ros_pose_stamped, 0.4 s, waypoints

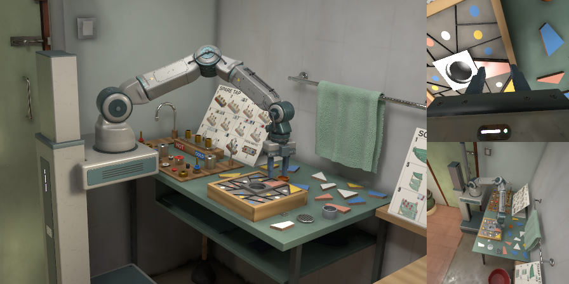R 463 -443 88, 0 -1 -100, 97 -24 1, 46. Base. Camera -771 -1617 717, 60 75 -29, 79 -62 3
pose: {position: {x: 0.4625, y: -0.4433, z: 0.0883}, orientation: {x: 0.788, y: 0.616, z: -0.001, w: 0.004}}
gripper: {position: 0.0462}
base: {forward: 0.0000, left: 0.0000, turn_left: 0.000}

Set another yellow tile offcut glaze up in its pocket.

pose: {position: {x: 0.4503, y: -0.3311, z: 0.0907}, orientation: {x: 0.543, y: 0.840, z: -0.003, w: -0.001}}
base: {forward: -0.0002, left: 0.0000, turn_left: 0.000}
